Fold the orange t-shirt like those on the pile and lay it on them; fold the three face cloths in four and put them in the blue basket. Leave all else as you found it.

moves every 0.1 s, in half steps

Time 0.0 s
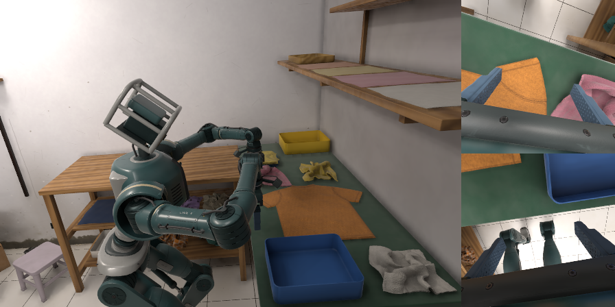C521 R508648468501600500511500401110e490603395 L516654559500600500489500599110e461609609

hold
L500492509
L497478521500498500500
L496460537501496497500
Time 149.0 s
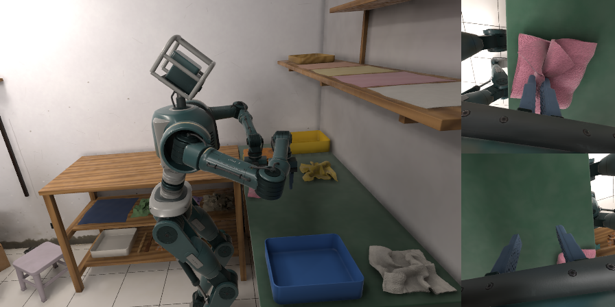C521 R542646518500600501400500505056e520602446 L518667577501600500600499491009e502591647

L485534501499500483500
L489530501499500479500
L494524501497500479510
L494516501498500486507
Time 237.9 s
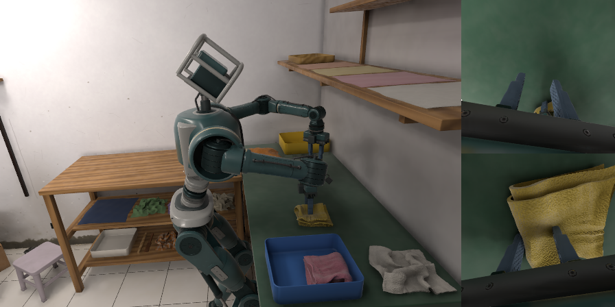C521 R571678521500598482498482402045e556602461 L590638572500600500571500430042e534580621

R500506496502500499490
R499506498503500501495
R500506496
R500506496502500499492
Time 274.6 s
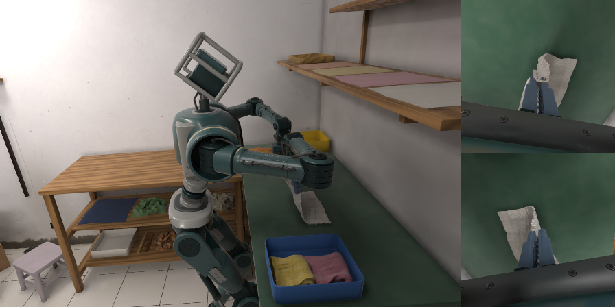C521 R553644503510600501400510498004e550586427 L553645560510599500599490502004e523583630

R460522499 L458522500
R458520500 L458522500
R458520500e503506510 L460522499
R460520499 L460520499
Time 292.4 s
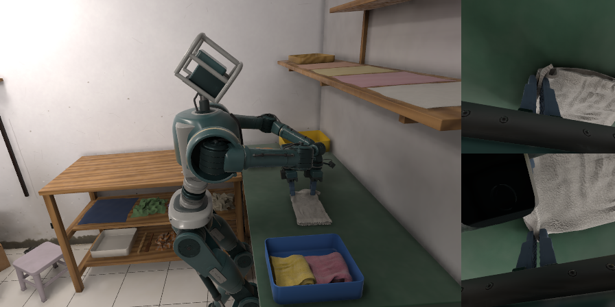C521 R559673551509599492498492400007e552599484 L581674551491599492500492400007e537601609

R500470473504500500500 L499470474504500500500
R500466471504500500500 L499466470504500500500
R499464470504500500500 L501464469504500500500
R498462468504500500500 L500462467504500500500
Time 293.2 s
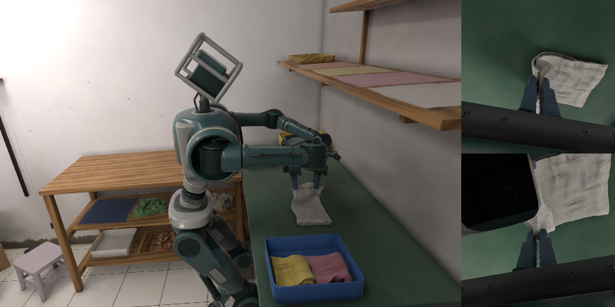C521 R559656536509600500499500400007e557589464 L581658536491600500500500400007e543593598

R498474459504498500500 L500472458506502499500e512480461
R498492459505498502500 L498492459507500501500
R498510459507500501500 L498510459507500501500
R498526459506500499500 L498524459506500499500
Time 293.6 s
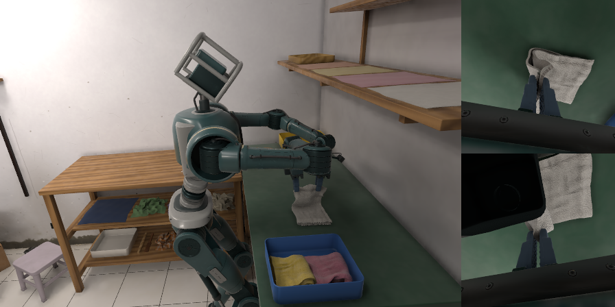C521 R558656527509600504500504400007e557588452 L581657527491599505499505400007e546591588

R499532461504500500500 L499530461506500499500
R498534463505500502500 L500532462506500499500
R498532463507500501500 L501532464504502500500
R499530465 L499530465504502500500
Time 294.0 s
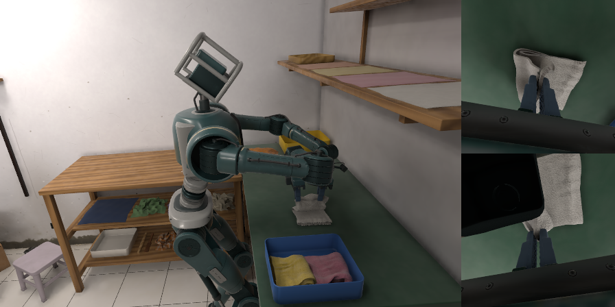C521 R558663519509599509500509400007e555591442 L581664519491599509498509400007e546595577

R500530467504500500500 L498530468504500500500
R499528470504500500500 L500528471504500500500
R499524474504500500500 L500524473504500498500
R498524477504500500500 L499522474504500498500
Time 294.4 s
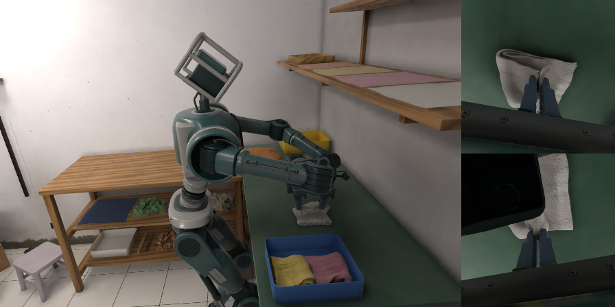C521 R558668513509599512500512401007e552594434 L581670513491599512499512401007e546598568

R500522476 L500522476504500500500
R500522476503500501500 L501520479504500500500
R499520479503498501500 L499518480504500498500
R498514487
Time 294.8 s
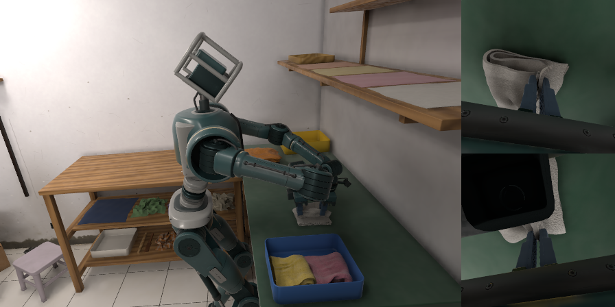C521 R558672509509599515501514401007e550596429 L580674508491599515498515401007e544601560

R498510492500500500500 L500502496
hold
R500506496
hold
R500506496 L502500499
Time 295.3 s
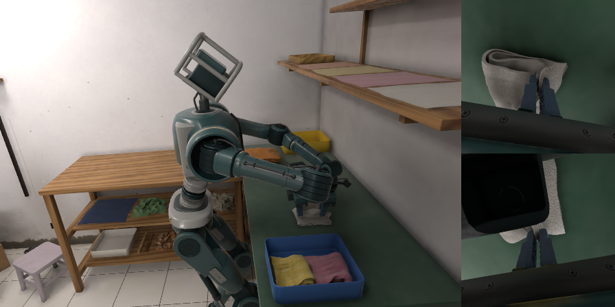C521 R558672508509598516501516401007e549596428 L580674508491599515499515401007e544601560

R499508494496500502508 L501500497501502502508
R500508491 L500500496
R501504493496500502509 L499500494500500500517
R501500493496500500500 L500500491498500501500
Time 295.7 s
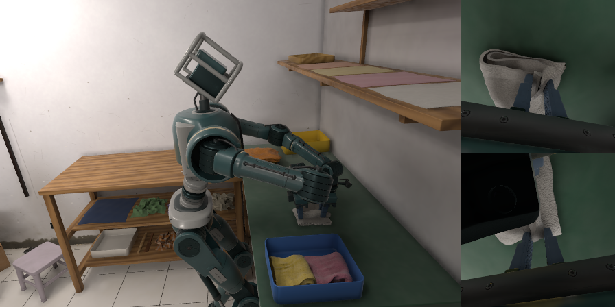C521 R558673507508599514501514401024e549597427 L581674507491598515498515401023e544601558

R500498491495500498507 L499500489496500500507
R500500487493500499500 L500500487494498501500
R499500485492502502500 L500500487493498499500
R500500482491502500500 L499500483491500500500
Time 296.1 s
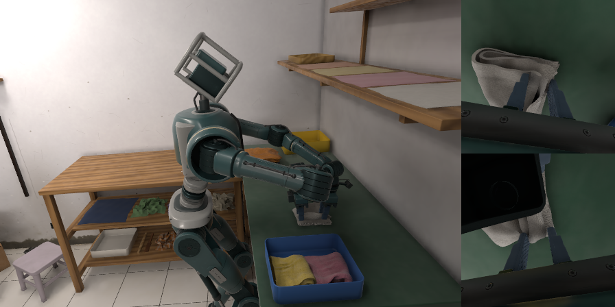C521 R558673504508599509500509400031e549596428 L581674505491599511499511401030e544602558

R499500480489500501500 L499500480489500501500
R499500480489500501500 L500500478489498501500
R500498478487502500500 L500500476487498500500e502498504
R500498476487502500500 L500498476487500500500
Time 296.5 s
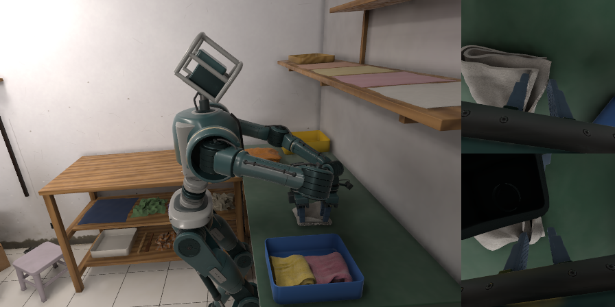C521 R558673500509600500499501400031e549594428 L581674500490600502499502400030e543602558

R500494478489500501500 L501496479489500501500
R501488479489500501500 L499490480489498501500
R500482482491500500500 L499482480491498500500
R499470489494500501500 L500470487
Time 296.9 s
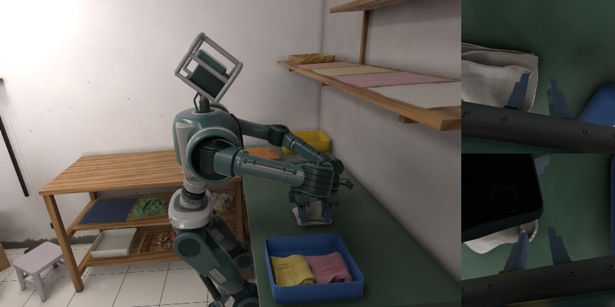C521 R558670495508599493499493400031e550592428 L581671496490599494500494400030e544602559

R500458496498500501503 L499458494497500499504
R501450511503500501500 L501450511502500499500
R500448524506500499507 L502446528507500501507
R499460529 L506448537505498502500
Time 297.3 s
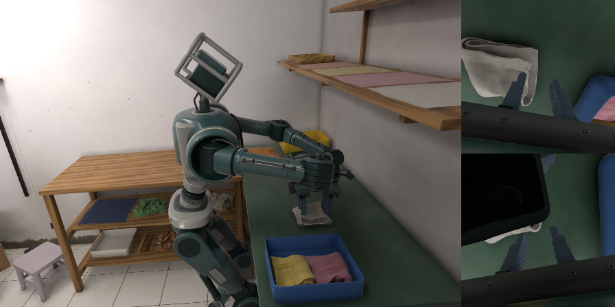C521 R558660497508599494499494400038e550587427 L581661497491599496500496400039e545597562

R499476529502500499504 L512454543504496500505
R499482529 L515456546504494500500e506468537
R498484528 L513458547503494501505
R500490524498500501500 L511470550502488499500
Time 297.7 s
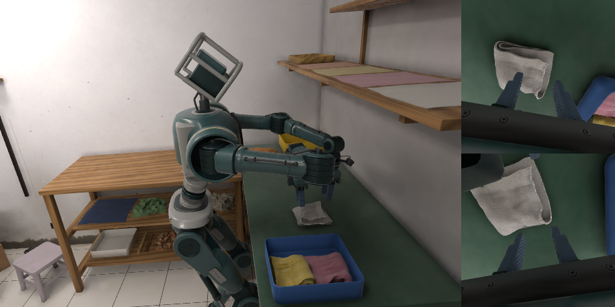C521 R557655503509599495499495400042e552585432 L583651507491600498504498400049e547590570

R504498518496500502503 L509482556504484498506
R507500514496500502500 L507486556504482498500
R506500513 L507486556502482499505
R506500513498500501500 L507486556502482499500
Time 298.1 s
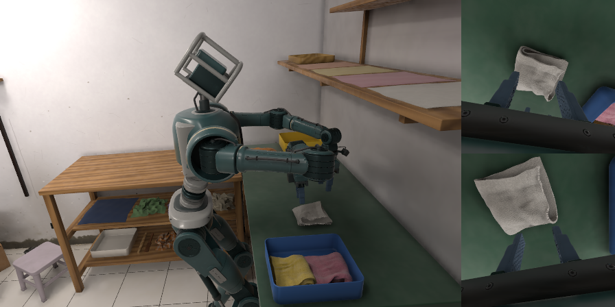C521 R558655507508599492499493400045e554585437 L585647519492600498517500401060e547589581

R504500513496500502503 L507486556504482498505e494486547
R504500513496502502500 L505488557504482498500e493486545
R506500513496502502500 L505488557502482499505e491488546
R507502514496500502500 L507486556502482499500
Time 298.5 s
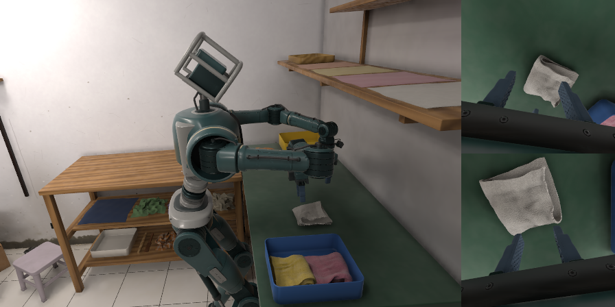C521 R559655510506599490498490401048e555585442 L586644532494600499531501405070e545586592

R507502514496500502503 L505486557504482498507
R510504515 L494488558504480498500
R514508515499500503500 L483492561502478499507
R515510517497500504500 L478492561499478498500
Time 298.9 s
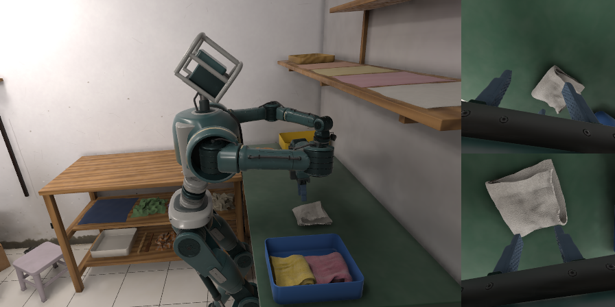C521 R562656513505599488499488401051e556586446 L585642545495600500545502411084e542585603

R517510516496500502500 L478492561499478498506
R515510517496500502500 L478492561501478497500e470492558
R517510516497500504503 L478492561502480499507e468488553
R517510516497500504500 L477492560502480499500
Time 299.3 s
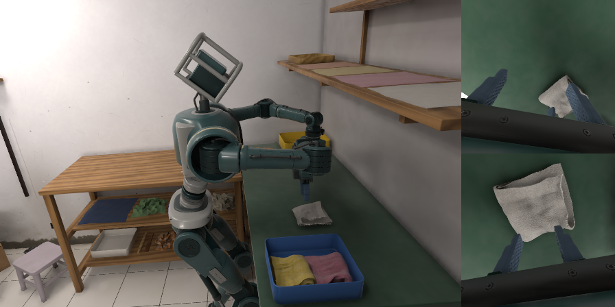C521 R565658517502599485499485401054e557588452 L580640558497600499559501419097e535583616

R517510516496500502500 L478494561502478499507
R517510516496500502500 L478494561502478499500
R515510517 L478492561501478497506
R517510516499500503500 L478492561501478497500
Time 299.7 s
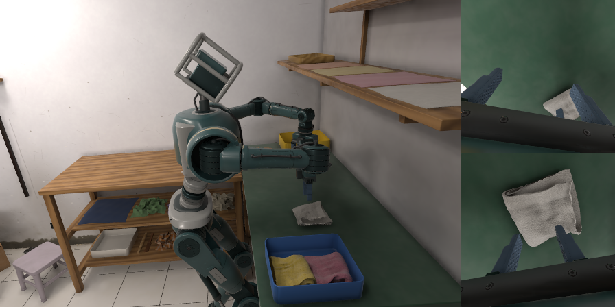C521 R569660521501599483499483401054e557589457 L575639571499600500572501430110e526583627

R514510515497500504500 L480492556500480500500
R509506509 L488496535500488500500
hold
L500500500
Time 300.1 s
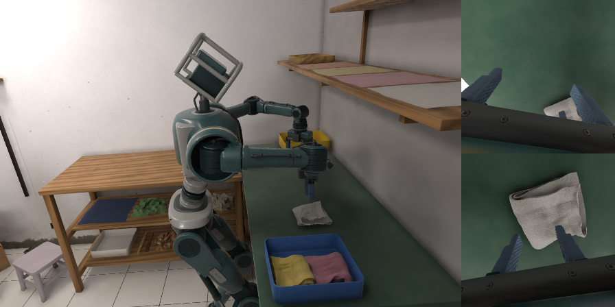C521 R571661523499598482499482402054e557590461 L572638579500600500578500437110e520583633

hold
R501502502
R501514502500498500500
R500528500502496499500
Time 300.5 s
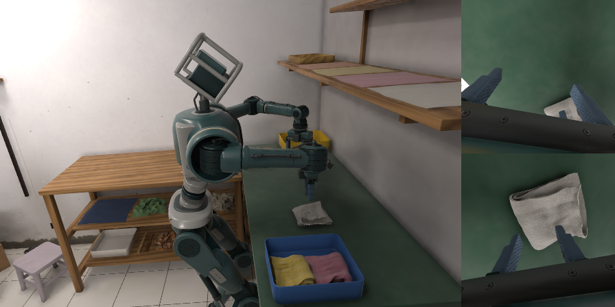C521 R571663523499598482500482402054e557591461 L572638579499600500578500437110e520583633

R500534500
R499532498502498499500
R500518500
R500506500
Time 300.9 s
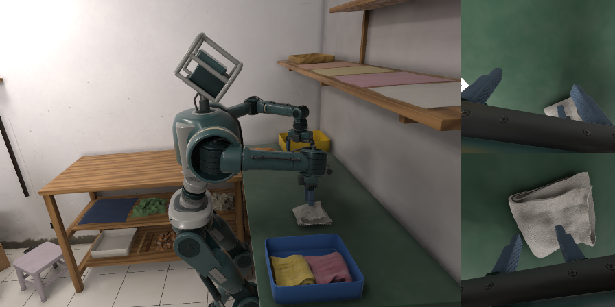C521 R571669523500599483501483401054e556594461 L572638579499600500578500437110e520583633

hold
hold
hold
R500504500
R498510501
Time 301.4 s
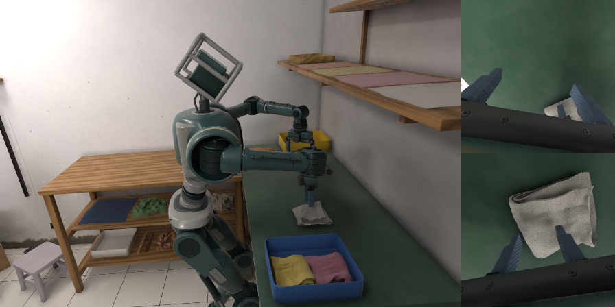C521 R571669523500599483501483401054e556594461 L572638579499600500578500437110e520583633

R498512501
R500512500
R500512500
R499512498
